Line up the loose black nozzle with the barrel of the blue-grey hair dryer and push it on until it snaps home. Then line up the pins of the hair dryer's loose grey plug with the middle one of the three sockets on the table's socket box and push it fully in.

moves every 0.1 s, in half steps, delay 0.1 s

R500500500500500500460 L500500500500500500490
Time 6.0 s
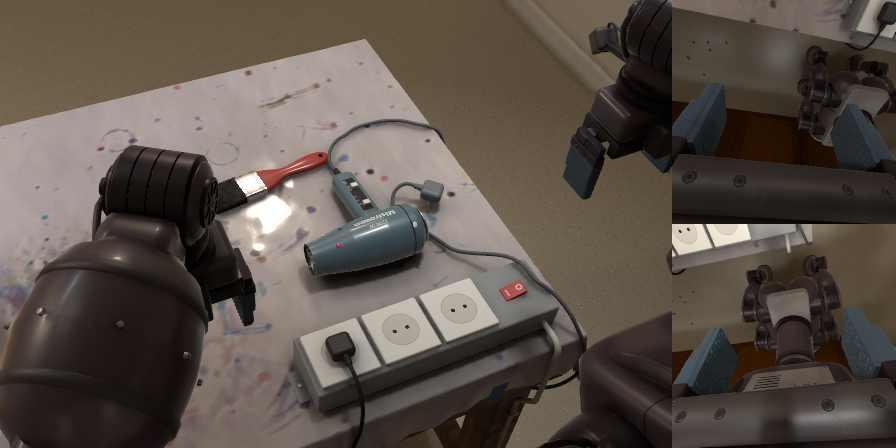C549 R578647397500600499592501540094e646616449 L467656350500600500591500541094e461627266

R496506503500496500460 L498506504499504502500
R493514510500490500460 L492514512497512505500
R482528523500480500500 L484530523494526513500
R472544535500468500460 L475544537492540521500
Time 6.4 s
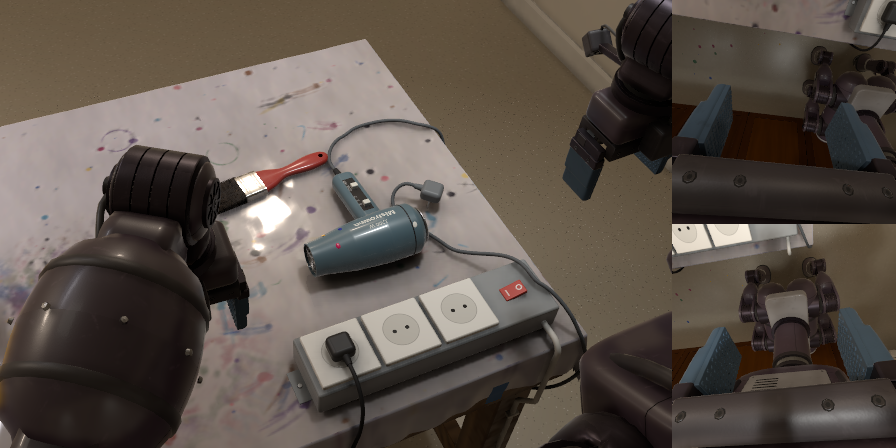C549 R577649398500600499589501545080e646617450 L466658352497600498593503535084e461627267

R463558544500458500460 L470556548488552525500
R459566551500452500460 L466560552484556528500
R458572555500448500460 L465562554481558529500
R455574556502446501471 L465562554477556529500
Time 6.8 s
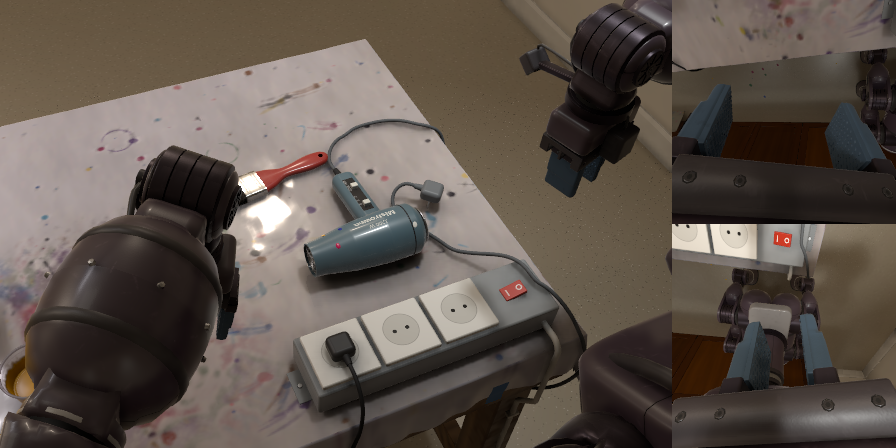C549 R569661408500600499572501570022e643628453 L460670361478597493598522498084e457625277

R453574555502446501500 L465560554473556527500
R454574558502446501500 L464556556472556526500
R454574558500446500500 L465548554469554527500
R455574556500446500500 L467538555467552526500e493492583
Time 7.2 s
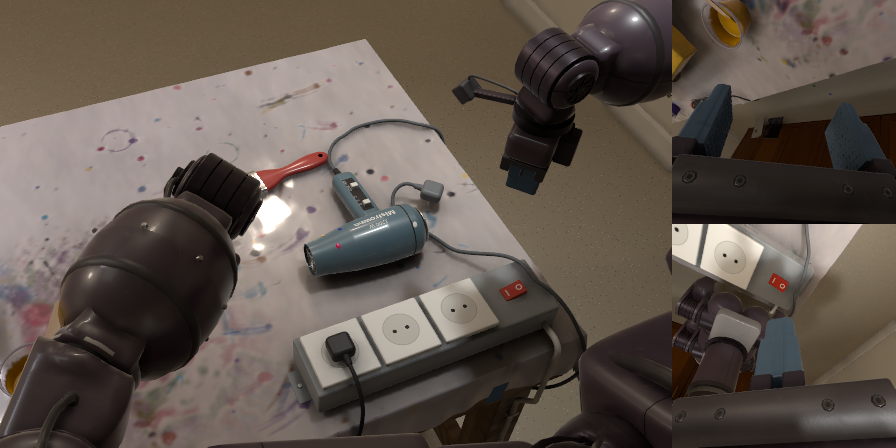C549 R561675418500600499544501590000e639641454 L454681371459591489585534460084e454625293

R455574556502446501500 L465534554464550524500
R454572558502446501500 L464528556461548525500
R452574557502446501500e473534496 L467542553457546524500
R452574557500446500500e471530495 L467556555455544523500e513498597
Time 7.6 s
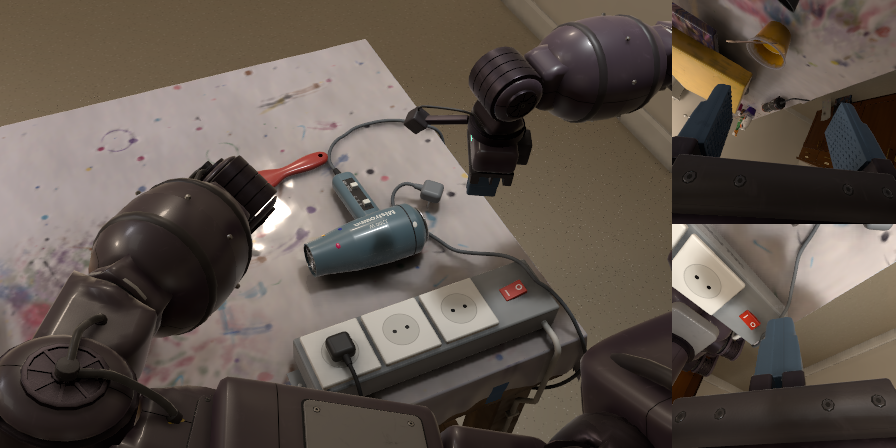C549 R550692432500600499502501600000e635651454 L446690383437576485554530421084e454624310

R456570554500448500500 L468572551456540521500
R460560550502454501500 L471578550459536520500
R469546536502464501500 L477576538465528516500
R479532525502476501500 L483558525475518510500
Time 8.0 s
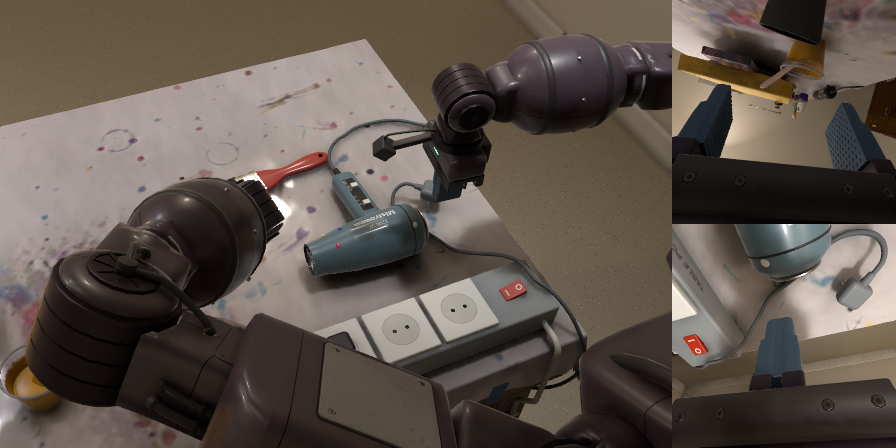C549 R542706443500600500467500595000e629657452 L440705394422561484526508404084e458625330

R489516514502488501500 L491530514486510506500
L499510506
R498500499500498500500
hold
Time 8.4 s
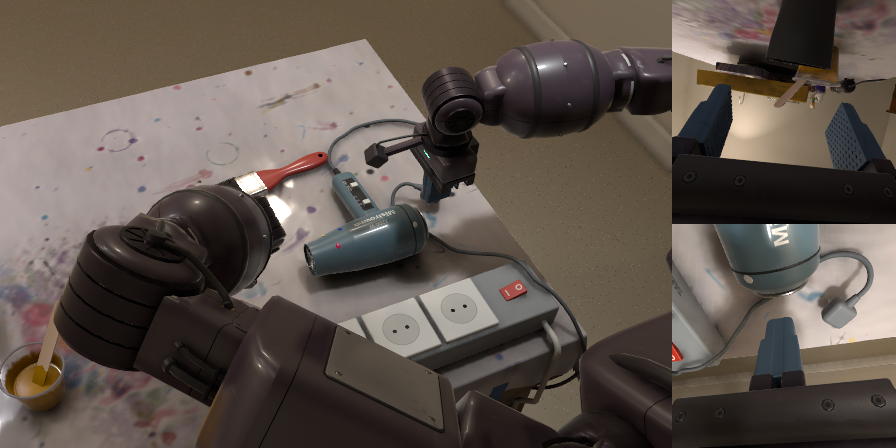C549 R540709445500600500460500592000e627659452 L438710396419556484520500402084e460628340

hold
R502502501 L498502499
R508512502 L495516496
R515528505499502502500 L491536491500498500500
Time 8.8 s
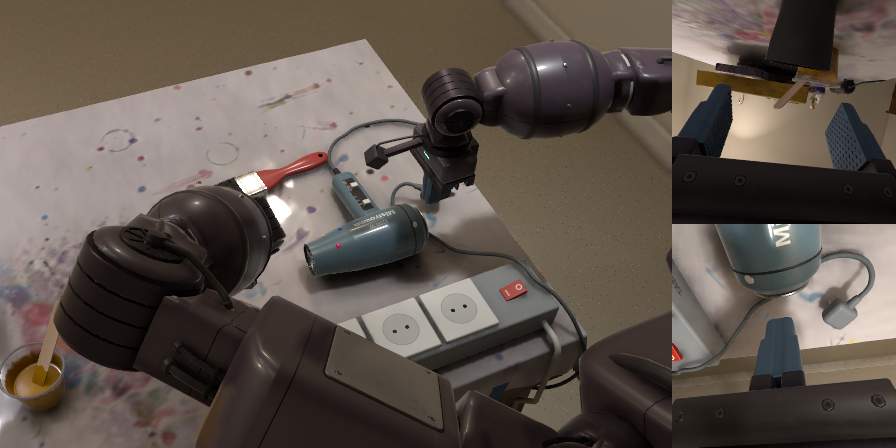C549 R540709445500600500459500591000e626659452 L438711396419556484520500402084e460628340

R519550507 L480562486500496500500
R517562506 L469576482500496500500e499542515
R506558501 L460568481e497540510
R495542497 L459550484e498528504
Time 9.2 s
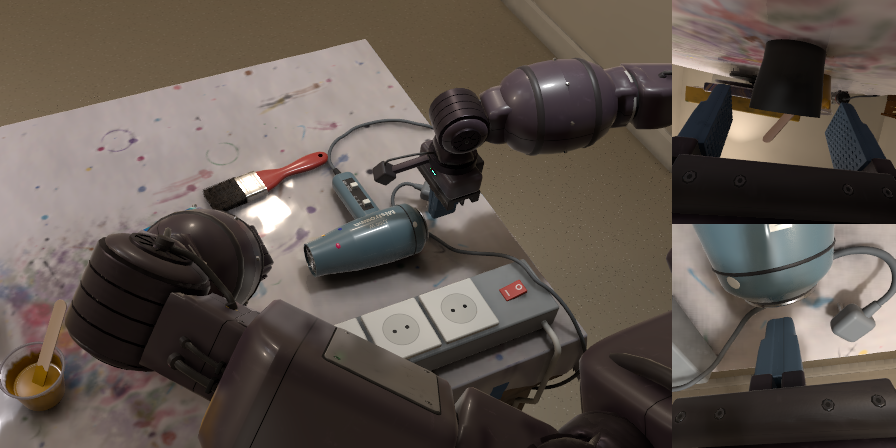C549 R543718446500600500460500592000e630664452 L434722394419556482522500402084e461634342

R489524495 L470528492e499516502
R491510496 L483516494500500500500
L492506498
hold
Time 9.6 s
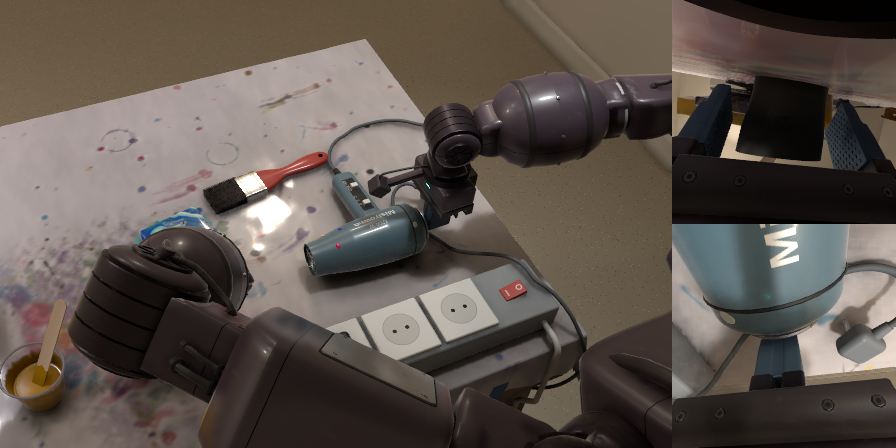C549 R542724445500600500460500592000e628668451 L427730391419556482522500402084e460638343

hold
hold
L500500500500500500460
L500500500500500500460
L500500500500500500460
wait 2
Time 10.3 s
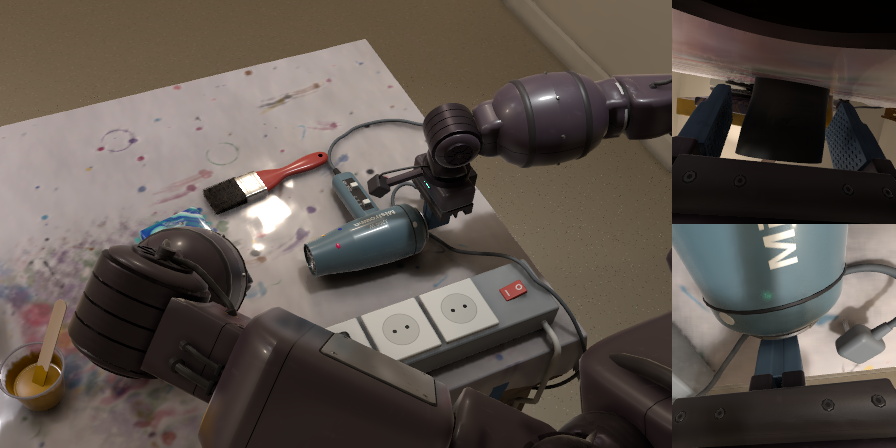C549 R542724445500600500460500592000e628668451 L427730391419556482522500402083e460638343

L500500500500500500460
L500500500500500500490
L500500500500500500490
L500500500500500500490
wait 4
L500482500
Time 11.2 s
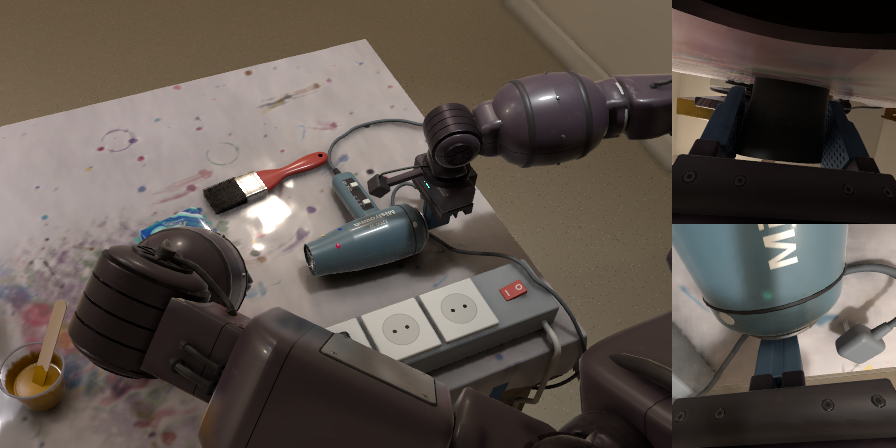C549 R542724445500600500460500592000e628668451 L427730391419556482522500402063e460638343

L501460498
L502424501
L504404500502500496500
L518408509507500486500e489458446
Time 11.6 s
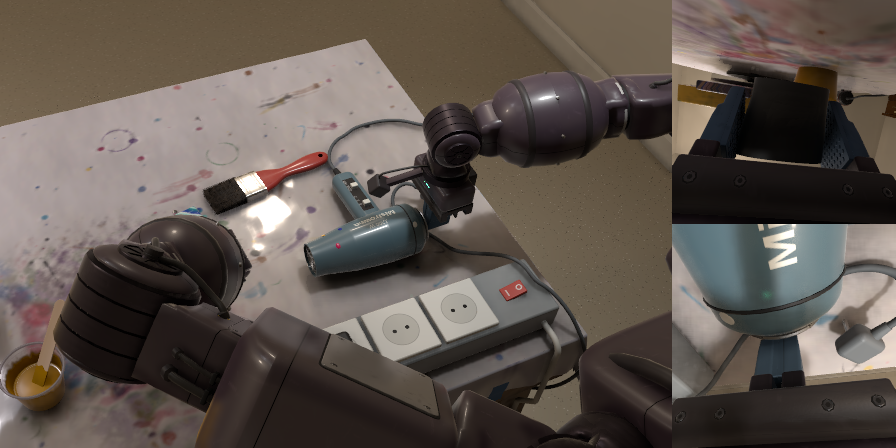C549 R541724446500600500460500592000e628668451 L427719391419556482522500402063e459634339

L533432518511500472500
L552464530517498457500
L567488540521498443500
L578502545524498436500
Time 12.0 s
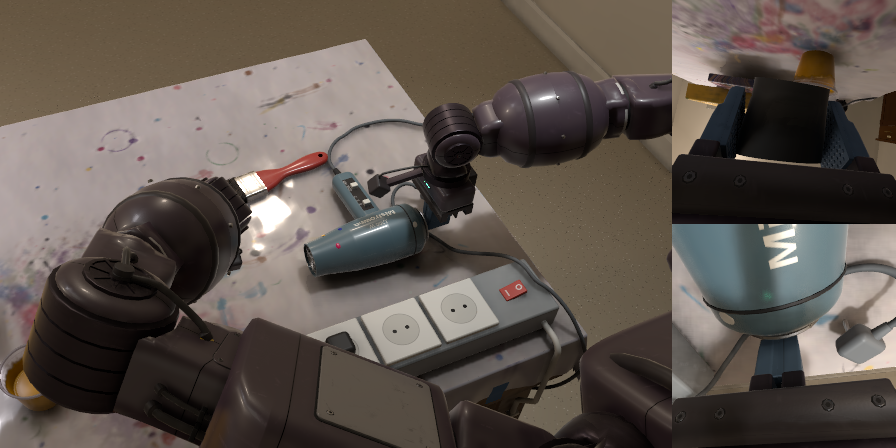C549 R542724445500600500460500592000e628668451 L436707396435575487523504403063e457626330

L580504546526496433500
L584504548524496432500
L584506548523496431500
L584508548523496431500e501500507
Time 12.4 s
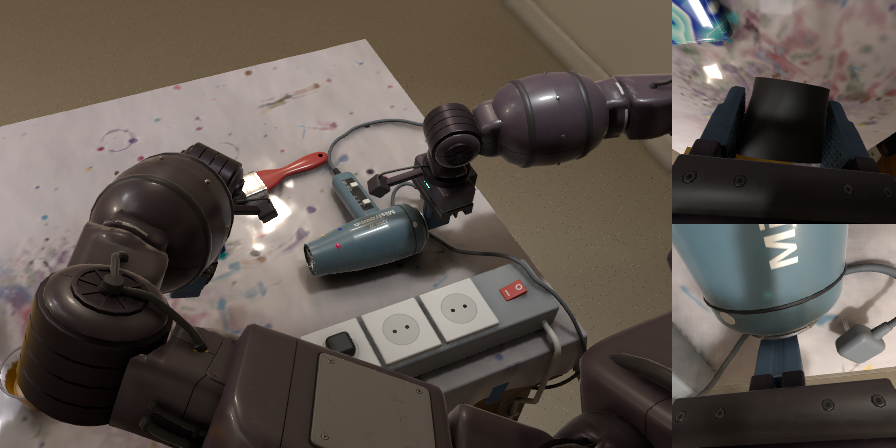C549 R542724445500600500460500592000e628668451 L453708405477597501529508405063e457625327

L582510547521494430500e504500515
R500500500 L584516548521494430500e503512521
L582526547518496431500e500532527
L574530540516496441500e502536532
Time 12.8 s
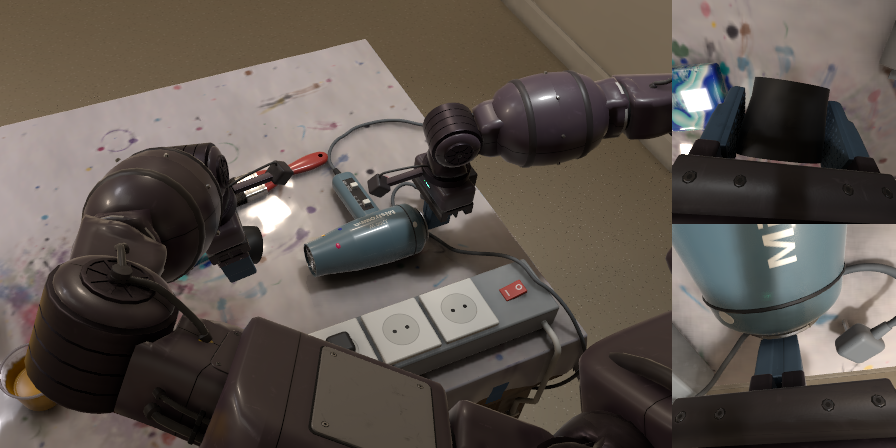C549 R542724446500600500460500592000e628668451 L470710415525596515536505407063e457626330

L565530536512496452500e504534533
L548518525507498472500
L531512513503500486500
hold
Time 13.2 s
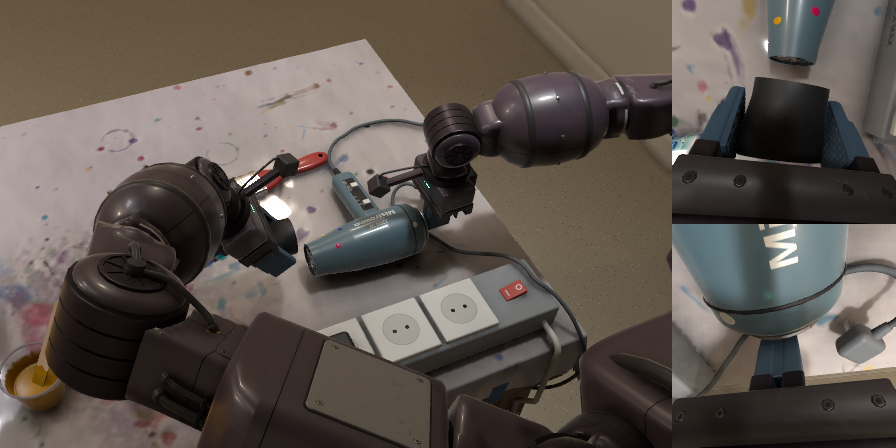C549 R542724445500600500460500592000e628668451 L482715421550584521539500408063e458632336

L504504502
hold
hold
L501518498
L499534497500498500500
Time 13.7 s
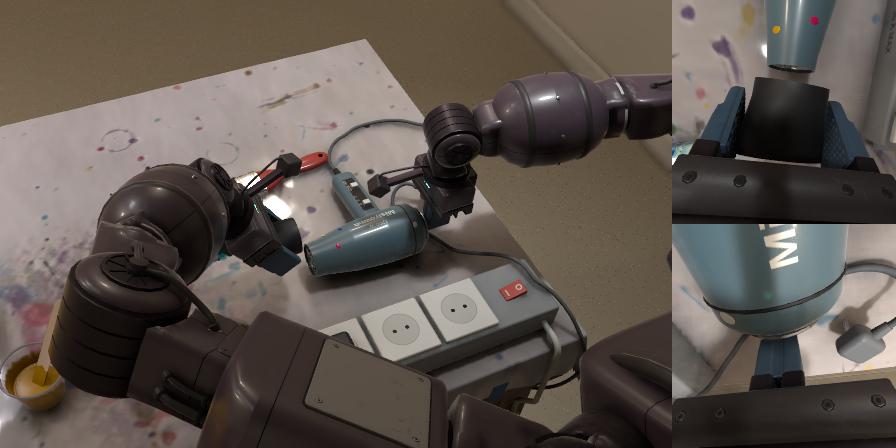C549 R542724445500600500460500592000e628668451 L483716421551583521539500408063e458633337

L498552495
L498558495500496500500
L501556494
L500544496e503514512
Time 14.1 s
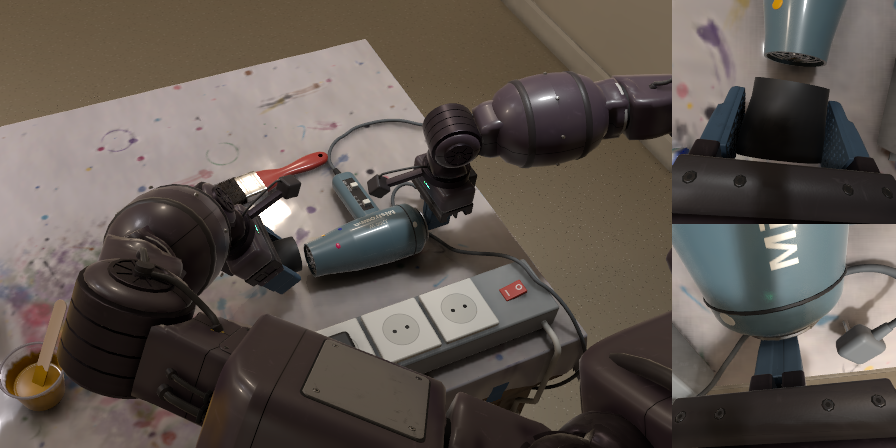C549 R541724445500600500460500592000e628668451 L483725420551583522540500408063e458638339

L508524502e505504513
L518508509e505498512
L522498509
L519498507
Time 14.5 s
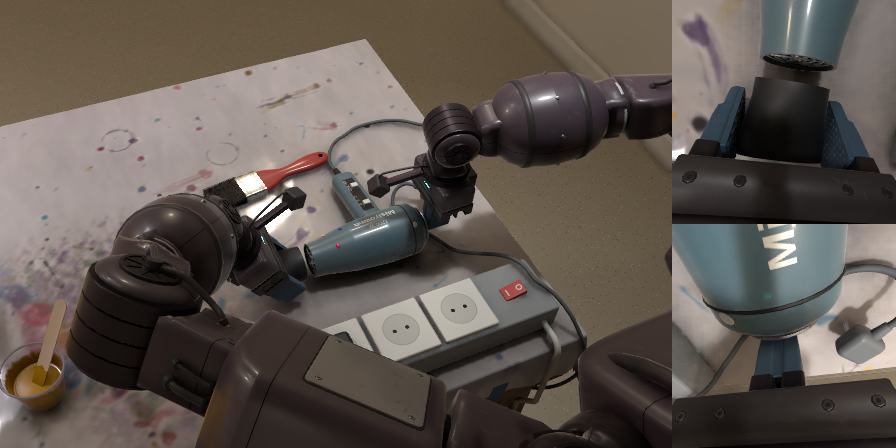C549 R542724446500600500460500592000e628668451 L485731421551583522541500409063e459640341

L518500509
R498502499 L522502511
R495500497 L522500509
R491498496 L522500509
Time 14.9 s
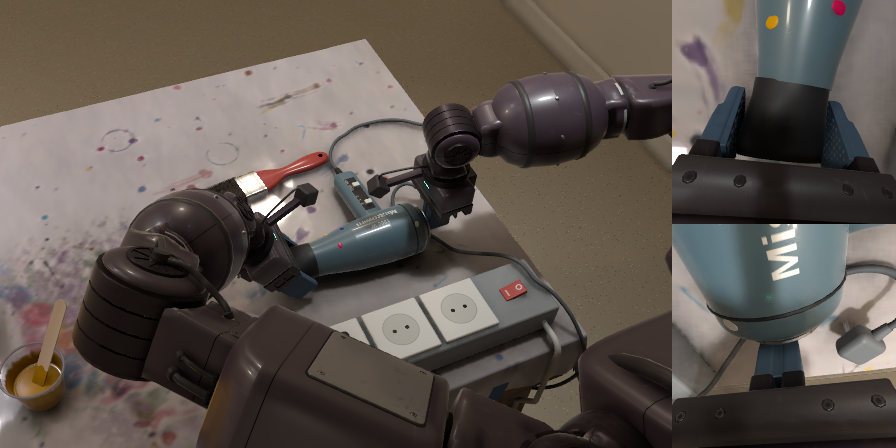C549 R541724445500600500460500592000e628668451 L489731423551583522541500409063e460639343

R493500496
L513500504
hold
hold
R486500493 L512500503
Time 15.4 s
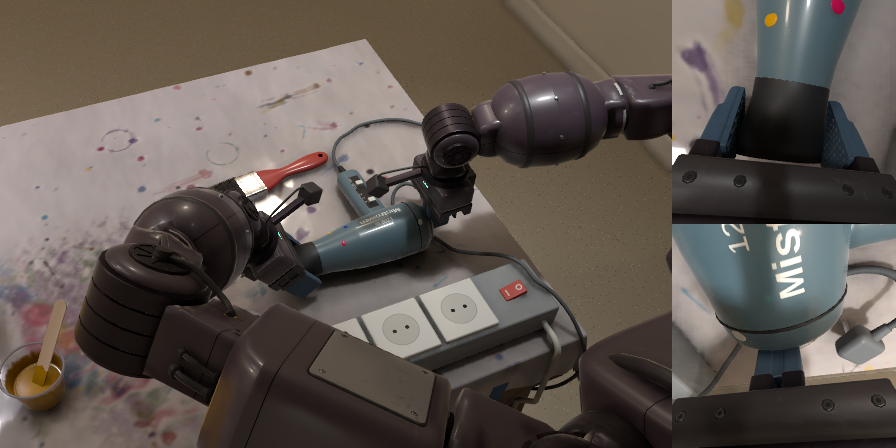C549 R541724445500600500461500592000e628668451 L490731423550583523542500409063e461639344

R478500489 L510500503
R477500489 L512500503
R478500487 L520498505
L525498508
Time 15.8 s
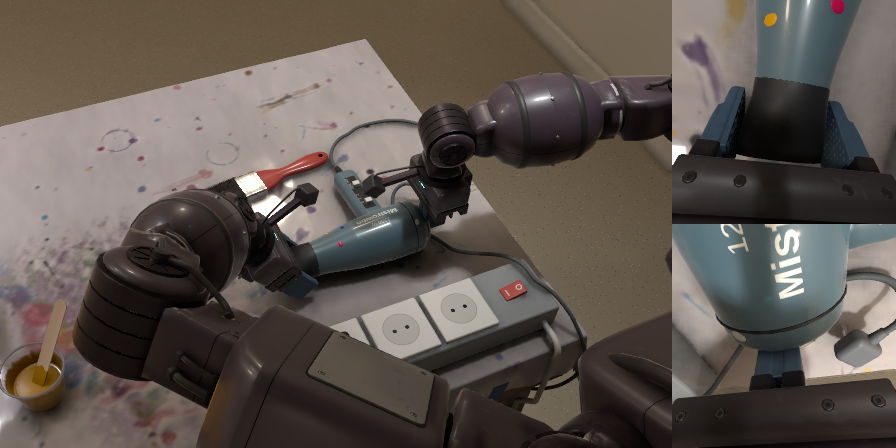C549 R540724445500600500461500592000e626668450 L489731423550583523542500409063e460639344

hold
hold
R489500490 L519498507
R495500493 L513498504
R498500495 L508498502
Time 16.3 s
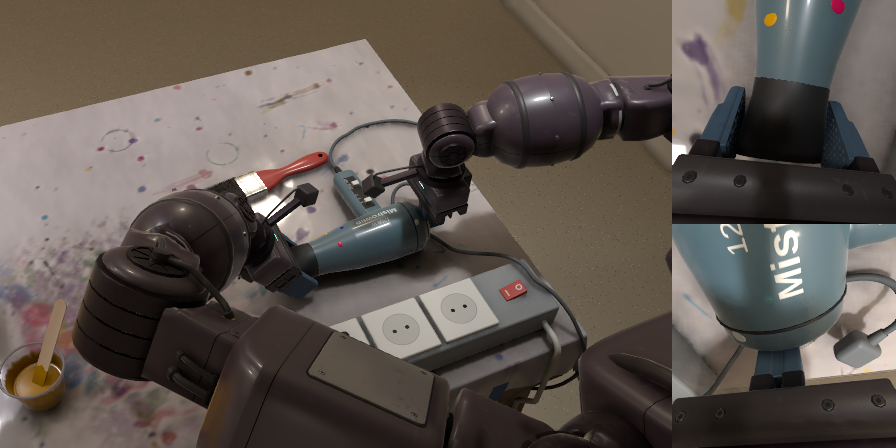C549 R540724445500600500461500592000e626668450 L489731423550583523542500409063e460639343

R501500498e500492500 L503498499
L495500496
R500500500 L492500494
hold
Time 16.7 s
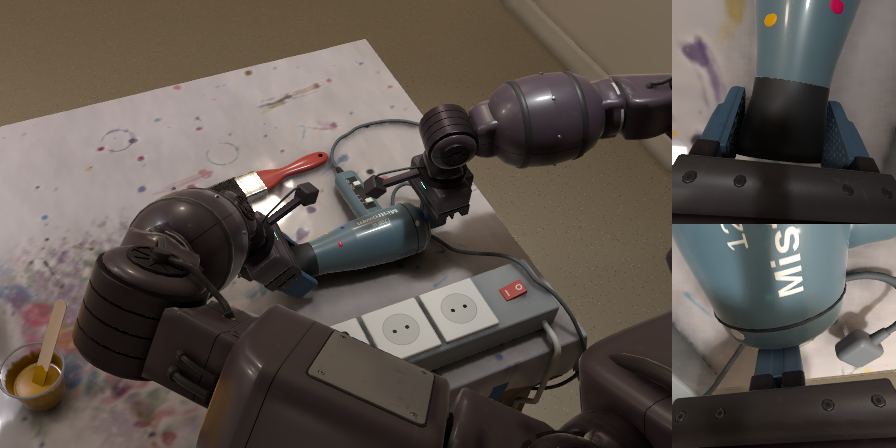C549 R540724445499600500460500592000e627667450 L489731422551583523541500409063e460639343

L496500498
hold
L498500499
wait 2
L498500499500498500521
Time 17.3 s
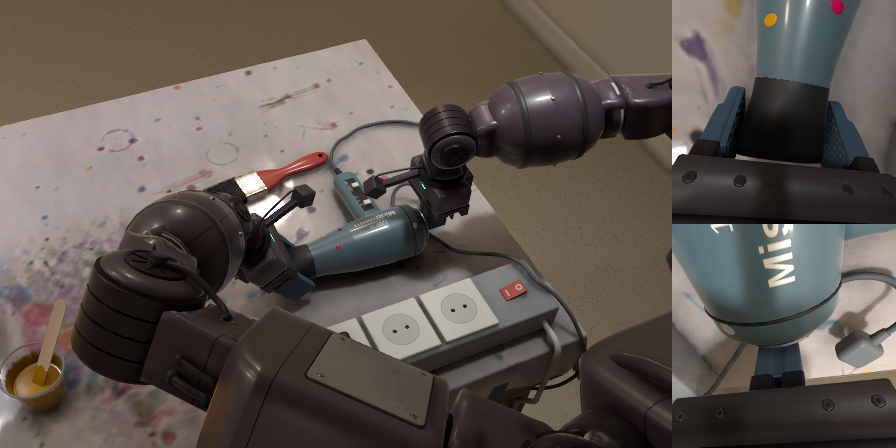C549 R540724445500600500460500592000e627667450 L488731422551583522540500409063e460640343

hold
hold
hold
hold
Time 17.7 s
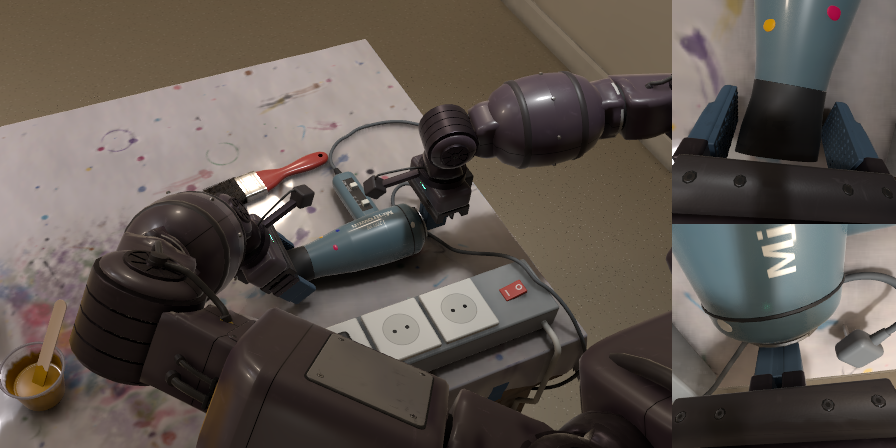C549 R540724445500600500460500592000e627667450 L487731422551583523541500409082e460639342

hold
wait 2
R504488502500500500540 L498494499
R507470504500500500540 L495488497
R514444507502502501540 L489476495
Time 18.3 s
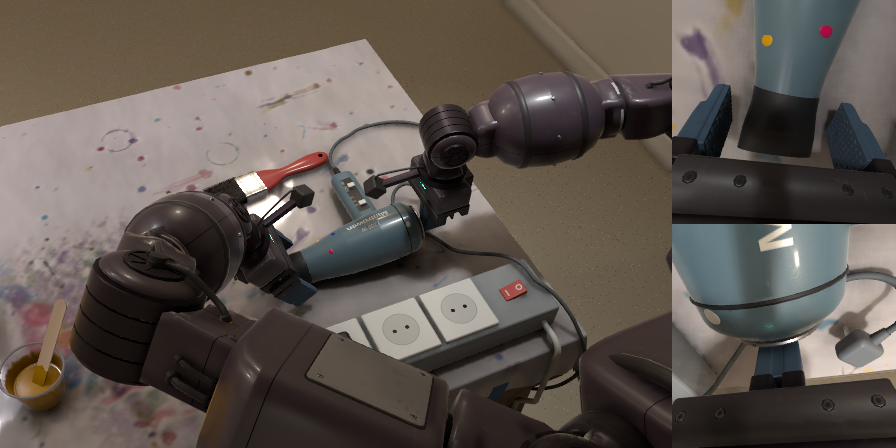C549 R540724445500600500460500592000e627667451 L487731422551583523541500409084e460639342

R519430511502506501540 L486466493
R520436519500518500540 L486450493
R522454528498534499537 L487436494
R524482536500552500500e525486508 L491426496
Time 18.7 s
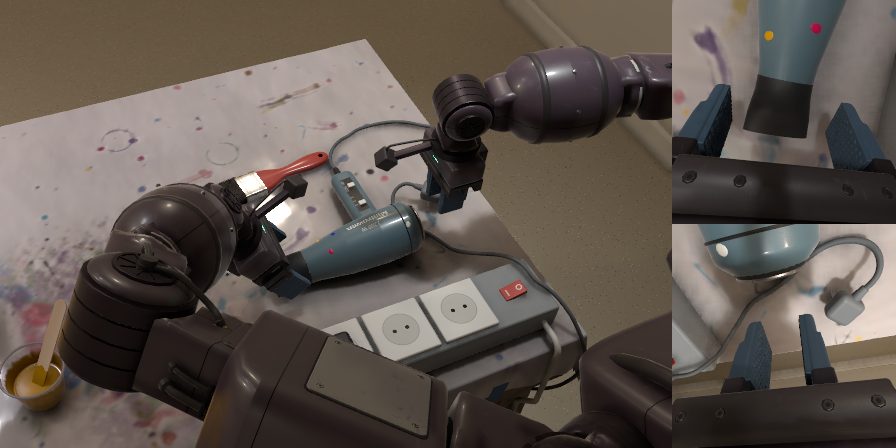C549 R544711447499600500466499594035e631661452 L485723420551583523541500409084e459636339

R527502544500564500500e528496507 L497422496500502500500
R529512545500568500500e527504504 L498430499
R527514544500564500500 L500442500
R521510535502548501500 L500458500
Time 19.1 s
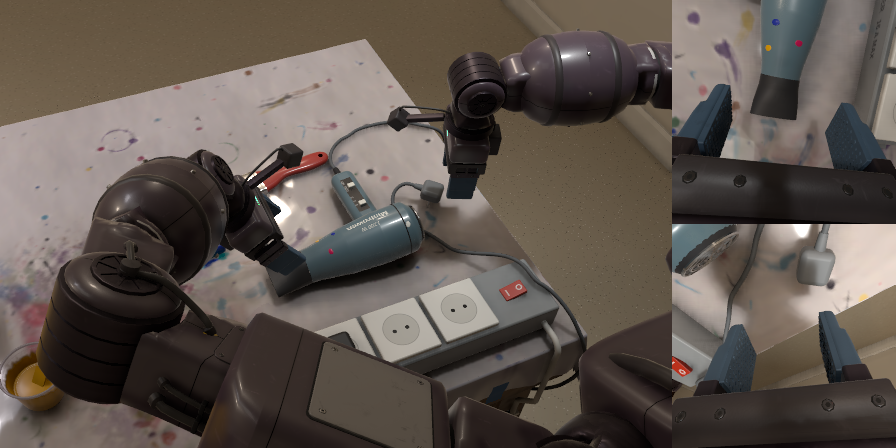C549 R549710456500600500507500600058e637660454 L484708420551583523541500409084e458629333

R514508522500532500500 L500472500
R506504510500516500500 L500488500
hold
hold
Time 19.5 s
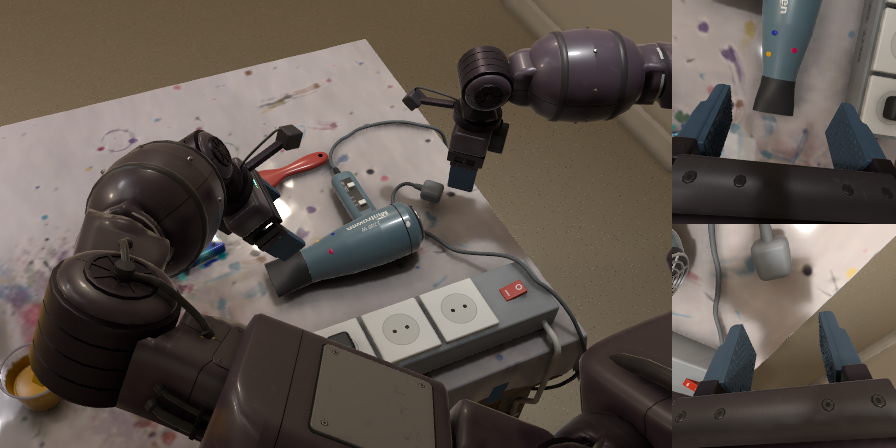C549 R553712461500600500533500594058e640661454 L484702420551583523541500409084e458626331

R500498500
R497502501
R487510505
R471520508
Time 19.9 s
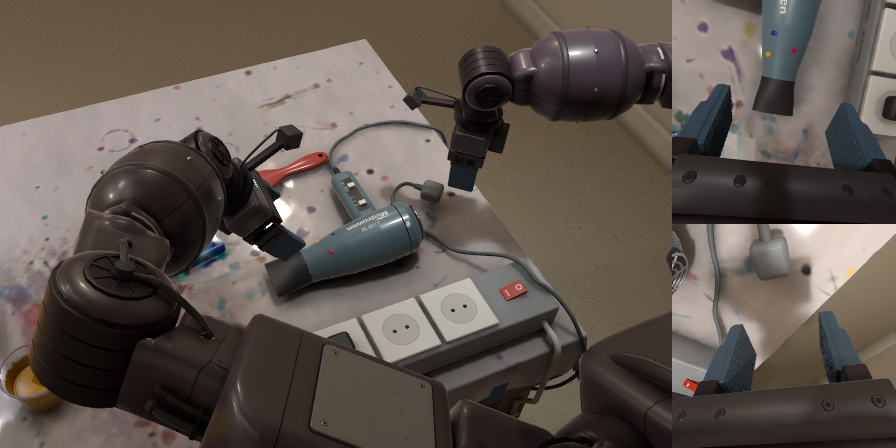C549 R553711461500600500533500594058e640661454 L484702420551583523541500409084e458626331

R457538510
R452552512500498500500
R463558508
R479552506
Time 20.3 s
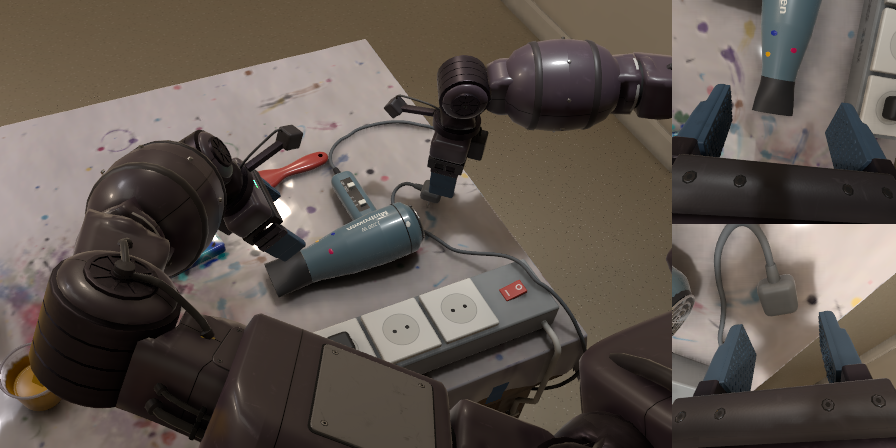C549 R545719463500600500532500595058e631665452 L484702420551583523541500409084e458626331

R495538502
R500524500e496504498
R500510500e498498499
hold
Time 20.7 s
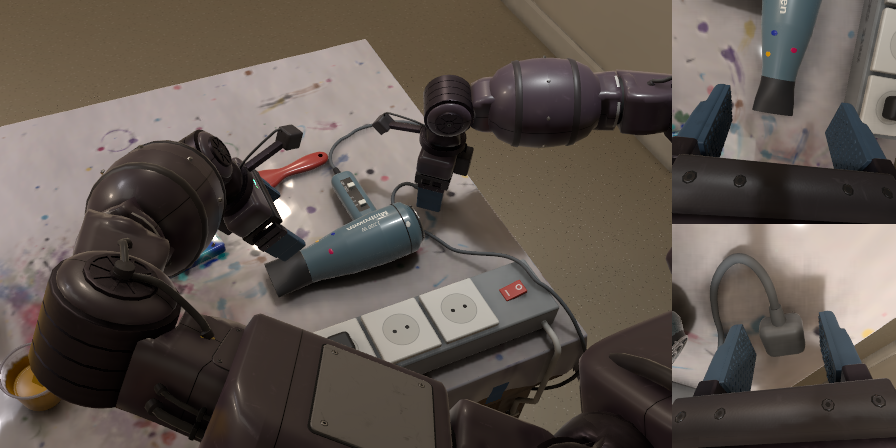C549 R542727464500600500532500595058e628669450 L484702420551583523541500409084e458626331

hold
hold
R500500500500500500460
R500500500500500500460
R500500500500500500460
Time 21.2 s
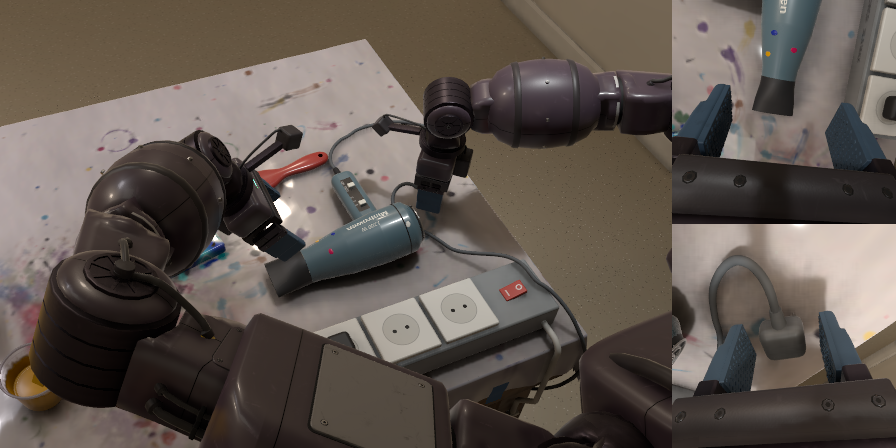C549 R542728464500600500532500595058e628669450 L484702420551583523541500409084e458626331

hold
R500500500500500500460
R500500500500500500490
R500500500500500500490
R500500500500500500490
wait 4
R500480500
